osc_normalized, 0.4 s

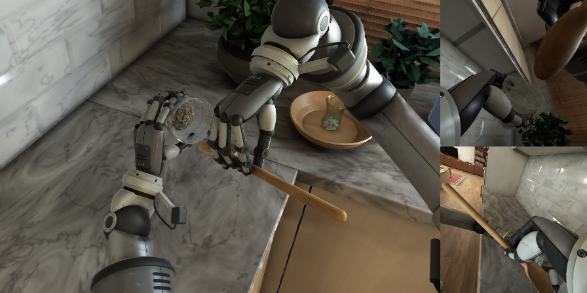R 567 -92 307, -24 34 -91, 56 81 16, 5, tips 14 26 104, 17 44 106, 2 43 105, -12 56 103, -24 62 92. L 720 -210 245, -20 -98 4, -34 3 -94, 69, tips 13 1 104, 17 -81 105, 3 -80 105, -11 -77 102, -23 -77 91. Camera 478 251 657, 26 -69 -67, -92 -40 5

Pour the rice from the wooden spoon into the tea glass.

[0.032, -0.023, -0.002, -0.004, 0.003, 0.006, 1.00, 0.000, 0.000, 0.000, 0.000, 0.000, 0.000, 0.000, 0.000, 0.000, 0.000, 0.000, 0.000, 0.000, 0.000, 0.000, -0.005, 0.008, 0.011, -0.018, -0.026, -0.007, -0.33, 0.000, 0.000, 0.000, 0.000, 0.000, 0.000, 0.000, 0.000, 0.000, 0.000, 0.000, 0.000, 0.000, 0.000, 0.000]
